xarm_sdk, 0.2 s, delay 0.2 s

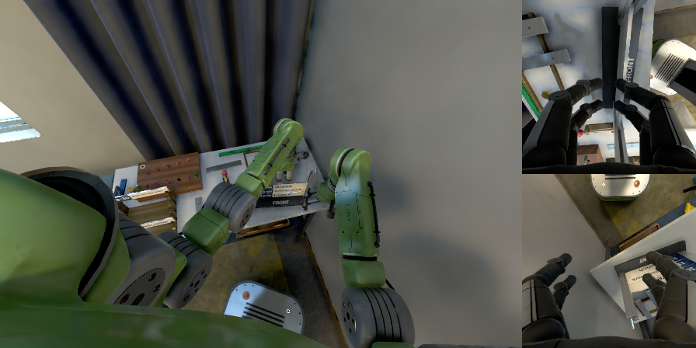R 442 -94 233, 0 0 -100, 0 100 0, 104, tips 18 -60 147, 18 60 146, -18 60 146, -18 -60 146. L 575 84 161, 1 0 -100, -93 -37 -1, 16, tips 19 16 146, 18 -16 147, -18 -16 147, -18 15 146. Base. Camera 98 21 895, 52 17 -84, 31 -95 0
right.set_servo_cartesian([442.3, -93.6, 232.9, -180.0, 0.0, 180.0])
right.set_gripper_position(699)
right.move_thumb(18.4, -59.9, 146.6)
right.move_index(18.4, 59.8, 146.5)
right.move_middle(-18.4, 59.8, 146.5)
right.move_ring(-18.4, -59.9, 146.5)
left.set_servo_cartesian([574.9, 83.8, 160.6, -179.3, 0.0, -68.2])
left.set_gripper_position(105)
left.move_thumb(18.5, 15.6, 146.4)
left.move_index(18.4, -15.9, 146.5)
left.move_middle(-18.4, -16.0, 146.7)
left.move_ring(-18.4, 15.3, 146.1)
base.move(0.0, 0.0, 0.0)

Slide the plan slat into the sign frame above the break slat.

right.set_servo_cartesian([445.2, -93.7, 231.7, -180.0, -0.2, 180.0])
right.set_gripper_position(703)
right.move_thumb(18.4, -59.5, 147.0)
right.move_index(18.4, 60.2, 146.4)
right.move_middle(-18.4, 60.2, 146.4)
right.move_ring(-18.4, -60.3, 146.4)
left.set_servo_cartesian([624.0, 148.4, 157.9, -179.7, 0.2, -66.2])
left.set_gripper_position(106)
left.move_thumb(18.5, 15.2, 146.3)
left.move_index(18.4, -16.3, 146.5)
left.move_middle(-18.4, -16.0, 146.8)
left.move_ring(-18.4, 15.2, 146.0)
base.move(-0.2, 0.0, 0.0)
